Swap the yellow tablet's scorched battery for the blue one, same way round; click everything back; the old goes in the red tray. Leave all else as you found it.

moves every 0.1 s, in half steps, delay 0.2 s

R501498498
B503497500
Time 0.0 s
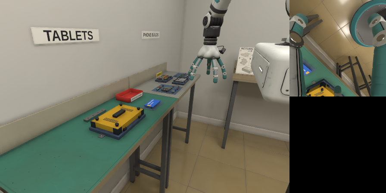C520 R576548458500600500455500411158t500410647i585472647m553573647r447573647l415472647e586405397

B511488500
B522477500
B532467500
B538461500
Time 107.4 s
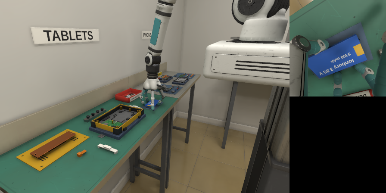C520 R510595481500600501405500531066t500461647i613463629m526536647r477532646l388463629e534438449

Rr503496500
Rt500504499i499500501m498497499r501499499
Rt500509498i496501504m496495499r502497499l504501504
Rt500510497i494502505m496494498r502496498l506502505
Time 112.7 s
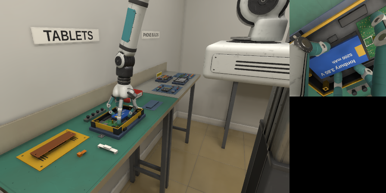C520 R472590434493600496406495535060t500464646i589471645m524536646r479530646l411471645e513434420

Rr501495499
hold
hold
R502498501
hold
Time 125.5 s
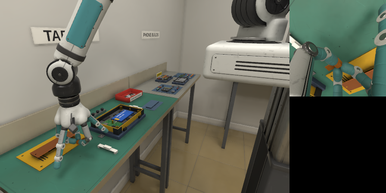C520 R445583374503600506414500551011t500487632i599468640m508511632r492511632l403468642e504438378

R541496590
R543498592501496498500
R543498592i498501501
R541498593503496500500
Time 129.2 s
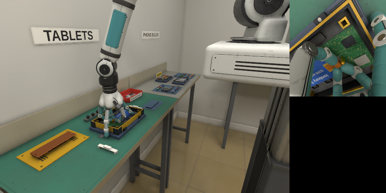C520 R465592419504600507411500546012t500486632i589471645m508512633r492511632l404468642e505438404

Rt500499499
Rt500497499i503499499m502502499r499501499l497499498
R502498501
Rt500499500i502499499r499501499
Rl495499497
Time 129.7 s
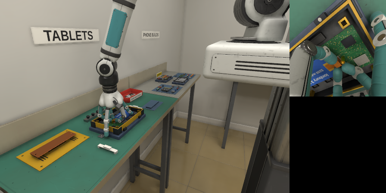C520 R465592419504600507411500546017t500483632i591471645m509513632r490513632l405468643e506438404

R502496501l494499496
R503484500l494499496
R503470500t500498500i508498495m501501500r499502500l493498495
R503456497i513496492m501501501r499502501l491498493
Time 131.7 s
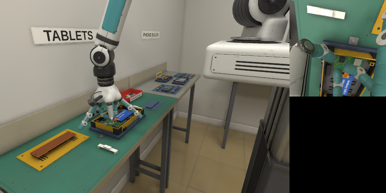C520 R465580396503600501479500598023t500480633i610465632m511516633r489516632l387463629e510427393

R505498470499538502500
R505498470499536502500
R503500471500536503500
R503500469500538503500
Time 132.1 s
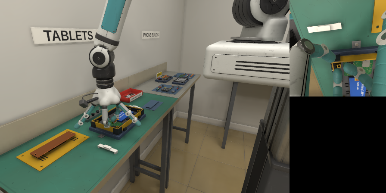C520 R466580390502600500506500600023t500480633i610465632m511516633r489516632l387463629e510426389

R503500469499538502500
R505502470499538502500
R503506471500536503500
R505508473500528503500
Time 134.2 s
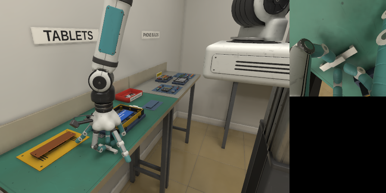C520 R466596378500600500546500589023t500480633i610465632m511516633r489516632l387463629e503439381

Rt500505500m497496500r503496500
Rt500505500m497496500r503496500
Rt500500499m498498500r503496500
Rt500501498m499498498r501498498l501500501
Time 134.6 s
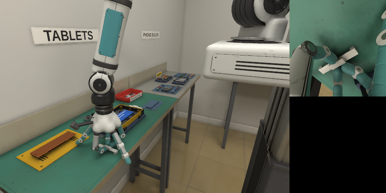C520 R466597378500600500546500589013t500485633i610465632m508512633r492512633l387463629e503439381

Rt500503497i500499500m498497496r501497496l505502505
Ri497501503m499497497r501498497l506502505
Rt500505498i495501504l506502505
Rt500504498i495502504r501497498l506502505
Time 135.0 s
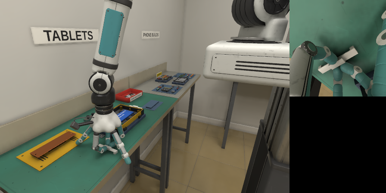C520 R466597378500600500546500589012t500485632i609465633m507511633r492511633l390464631e503440381

Ri496501503l506502505
Ri496501503l506502505
R503496500i496501503l503501502
R503484500
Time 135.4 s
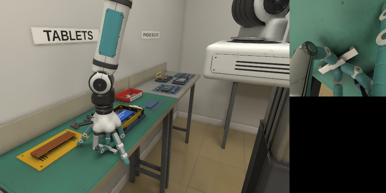C520 R466597378500600500546500589012t500485633i604466637m508512633r492512633l397466637e503439381

R503468503
R503442505
R505426510
R507434532
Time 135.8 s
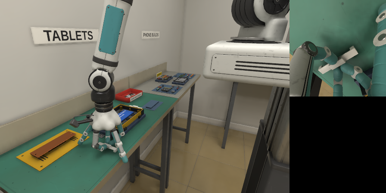C520 R466591378500600500546500589012t500485633i600467640m508512633r492512633l403468642e506434381

R512458557
R515480584
R518492599
R520498606
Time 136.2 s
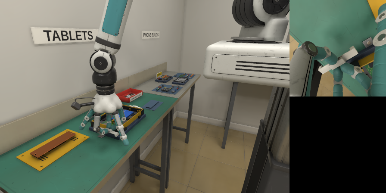C520 R467581386500600500546500589012t500485633i600467640m508512633r492512633l403468642e511426388

R518498605
R518498605
R518498605
R520498606i501500499m500495498r500496498
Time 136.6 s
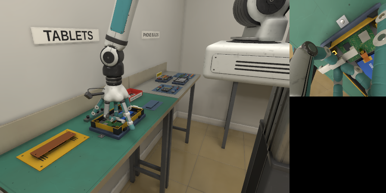C520 R471581409500600500546500589012t500485633i600467640m508512633r492512633l403468642e513425403

R521500605
R519506598i500501500
R517512585i498501501
R512520557
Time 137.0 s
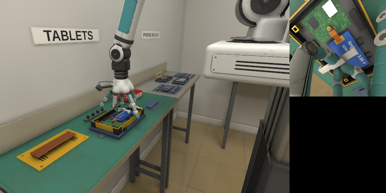C520 R475581431500600499546501589012t500485633i600467639m508511633r492512633l403468642e516427416

R505522528i497501502
R503516508i496501502
hold
hold
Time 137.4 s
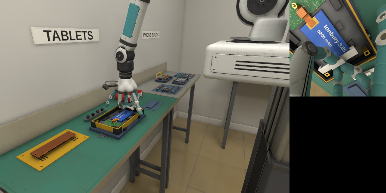C520 R477586442500600500545500589012t500485633i597469641m508511633r492512633l403468642e516431421

Ri498500501
hold
R503504500502502501500
R504512501
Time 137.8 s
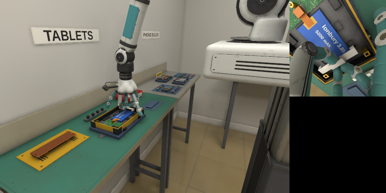C520 R477586442500600500546500589012t500485633i594469643m508511633r492512633l403468642e516431421

R504516501
R502516501500500503500
R502514501
R504510501
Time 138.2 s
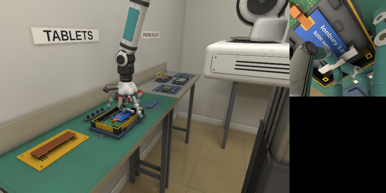C520 R477589442499600501546500589012t500485633i593469643m508511633r492512633l403468642e515433422

R503506500
R503506500
R502506501
R502504501
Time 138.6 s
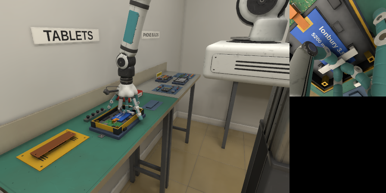C520 R477591442499600501546500589012t500485633i593469643m508511633r492511633l403468642e514435423

hold
hold
R502498501
Rm501495497r499496498
hold
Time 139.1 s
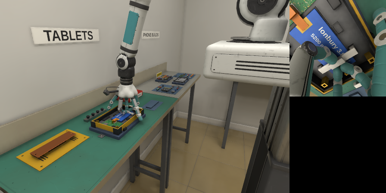C520 R477592442499600501546500589012t500485633i593469643m508511633r492511633l403468642e514435423

hold
Rt500503498m500497498r499498499l497499498
Rt500501500m500499500r500499500l499500500
Rt500499500m500501500r500501500
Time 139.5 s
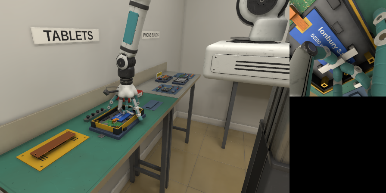C520 R477592442499600501546500589012t500485633i593469643m508511633r492511633l403468642e514435423

Rm501501500r499501500
Rt500498500
Rm501502500r499502500l501500501
Rt500497500i501500499m502503500r498503500l500500501
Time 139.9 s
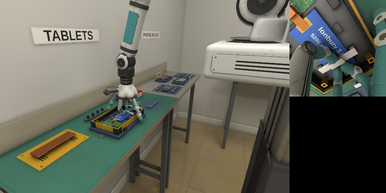C520 R477592442499600501546500589013t500484633i593469643m508511633r492511632l402468642e514435423

Rt500499499m503504500r497504500l499500500
Rt500499500r497504501
Rm503504501
R504496501m502504502r498504502
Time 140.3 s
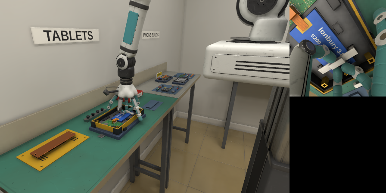C520 R477592442499600501546500589018t500482633i594469642m510513632r490513631l402468641e514435422

R504490501
R504484501m501503502
R501482498i502499500m500501501l498499498
R498486490i510497494m499499500r501499500l491497493
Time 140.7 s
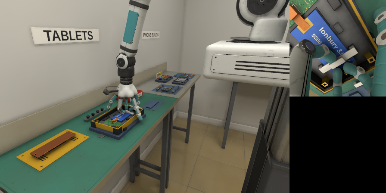C520 R477590442499600501546500589023t500481633i594469642m511516633r488516633l403469642e514434422

R494494482498498499500t500501500i513496491m499498499r501498500l492497494
R493500481l486495489
R495506488i509497493
R500510494498500499500i506498495l493498494
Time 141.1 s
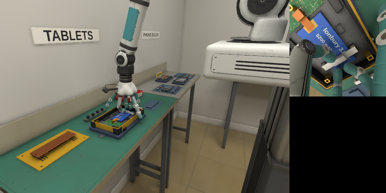C520 R476588439499600500546500589022t500482633i604466636m511515633r489515633l400467640e514433420

R501512498i504499496l496499497
R502512501500500500500l496499496
R502516501i503499497l496499497
R501518498i502499498r501501501l497499497
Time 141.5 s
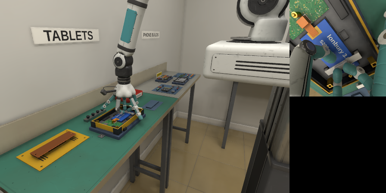C520 R475590438500600500546500589019t500482633i610464632m510514632r489514632l392465633e513435420

R501520498r501502502l498499498
R503522497i504499496m501502503r501502503
Ri504499496m502502505r501503505
R504520495r500504506
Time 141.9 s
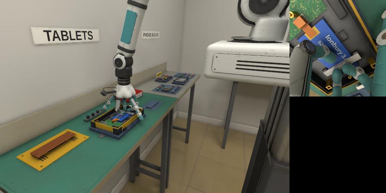C520 R475591439500600501546499589017t500482633i609464632m509513629r490512629l388464630e512436420

Ri502499498m503503507r500505507
Rm503504508r499506508
hold
Ri504499496m504504508r499507508
R504516495m504505509r499508509
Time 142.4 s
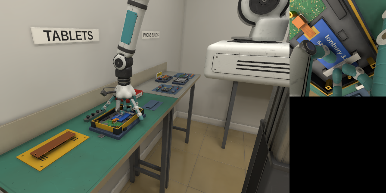C520 R475591439500600501546499589017t500482633i610464632m509513630r490512629l388463630e512436420

R504504495m505505509r498508509
R504486498t500498499m506507508r496510508
R506460505m507507506r495510506
R509444523
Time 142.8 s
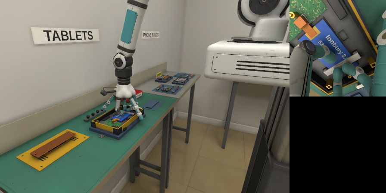C520 R475589438500600501546499589022t500482633i610464632m511516636r490516635l388463630e513434419

R521450552t500499500m499499496r500498496
R530470579m497496495r501495495
R534488595m497496495r501495495
R533500600
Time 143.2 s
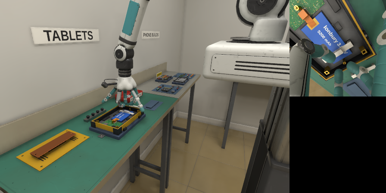C520 R479580448500600500546500589028t500480632i610464632m514518635r487519635l388463630e520427424

R533512594
R527520576
R516524543
R508522515
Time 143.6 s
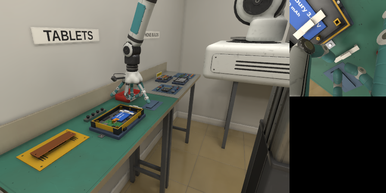C520 R485582467500600499546501589025t500480632i610464632m512516633r488517633l388463630e525431435

R503512503
hold
hold
hold
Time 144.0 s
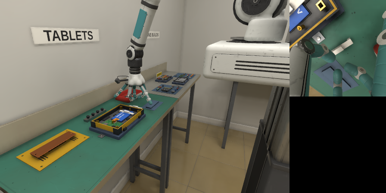C520 R486586469500600500546500589025t500480632i610464632m512516633r488517633l388463630e524434437

hold
hold
R501500498
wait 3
R503508500
R503518500
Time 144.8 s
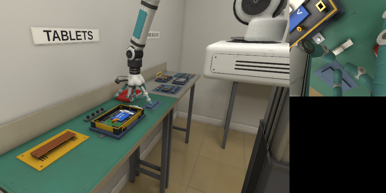C520 R486586469500600500546500589025t500480632i610464632m512516633r488517633l388463630e524434437

R503530500
R504538498
R504534498
R503526500
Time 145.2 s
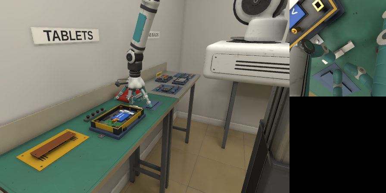C520 R486592469500600500546500589025t500480632i610464632m512516633r488517633l388463630e522439438

R502518501
R503512500t500501500i503499497m499499500r501499500
R501506498t500504500m497496500r503496500
R501504498m497496500
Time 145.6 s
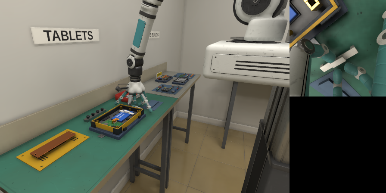C520 R486597469500600500546500589024t500480632i610464632m512516633r488517632l388463630e521443440

Rt500505500m497496500r503496500
R503500500t500505500i502499498m497496500r503496500
Rt500505500m497496500r503496500
Rt500500499m499499499r500499499
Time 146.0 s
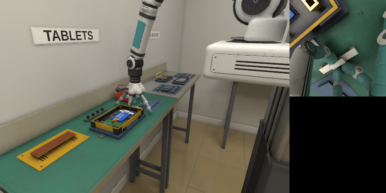C520 R486597469500600500546500589013t500486633i611464631m509512633r491512633l388463630e521443440

Rt500502497i501500499m498498497r501498497l502501502
Rt500503497i497501503m498497496r501497497l506502505
Ri495502505
Ri494502505l506502505
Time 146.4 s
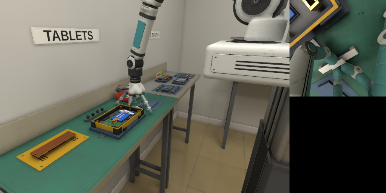C520 R486597469500600500546500589013t500486632i610464632m508512633r492512632l390464631e521443440

Rm500496498l506502505
Ri496501503l506502505
R502496501i496501503l506502504
R502484501t500504498l505502503
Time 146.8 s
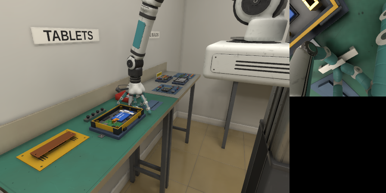C520 R486597469500600500546500589012t500485632i604466637m508512633r492512632l398467638e521443440

R501468498
R501444496l505501503
R498426490
R491434471
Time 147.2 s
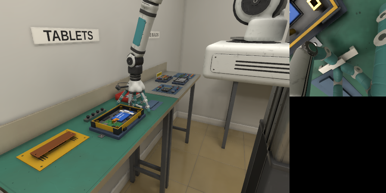C520 R486591469500600500546500589012t500486633i601467639m508512633r492512633l403468641e522438438

R483456449
R474480423
R469494407
R465498402
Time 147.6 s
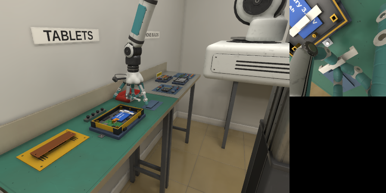C520 R482581459500600500546500589012t500486633i601467639m508512633r492512633l406469643e523429430

R465500402
R469506407
R473512421
R483520449m501495498r500496499l501501500
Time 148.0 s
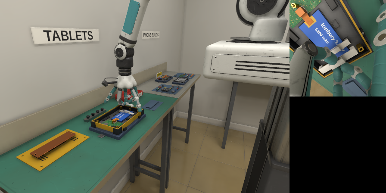C520 R473582436500600501546500589012t500486633i601467639m508512633r492512633l406469643e516428418

R494522476
R500514494
hold
hold
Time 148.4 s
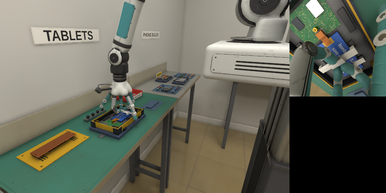C520 R471586431500600500546500589012t500485633i601467639m508511633r492512633l407470643e513431414

R503498500
R503500500
R503506503
R503510505498502499500
R505514504
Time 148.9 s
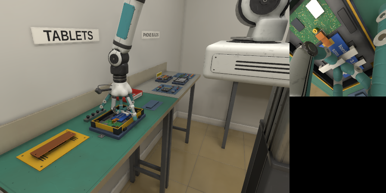C520 R472587431500600500546500589012t500485633i601467639m508511633r492512633l407470643e512432415

R503514503500502497500
R502514501
R502510501t500504497m501496498r499496498
R503506500
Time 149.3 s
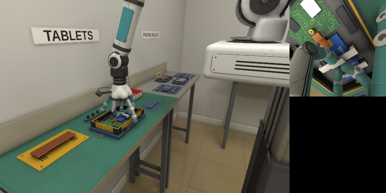C520 R472590431502600500547500588012t500485633i601467639m508511633r492512633l407470643e511435415

R503504500
R503506500
hold
R503502500
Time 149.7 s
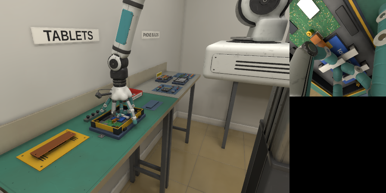C520 R472591431502600500547500588013t500485633i601467639m508511633r492511633l407470643e510436416

hold
hold
R502498501
hold
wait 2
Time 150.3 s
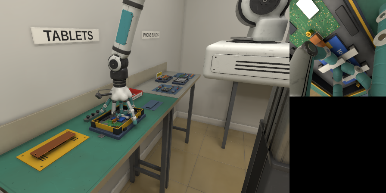C520 R472591431502600500547500588013t500485633i601467639m508511633r492511633l407470643e510436416

Rr499497498
Rt500502499m500498499r500499499
Rt500499500m500501500r500501500
hold
Rm501501500r499501500
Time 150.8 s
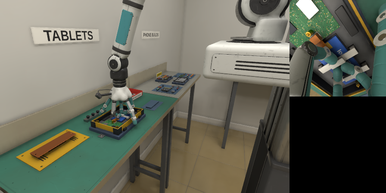C520 R472592431502600500547500588013t500485633i601467639m508512633r492512633l407470643e510436416

Rt500498500m501501500
Rt500497500m502502500r498502500
Rt500498500i505498496m502502500r498502500l492497495
Ri507498494l488496493
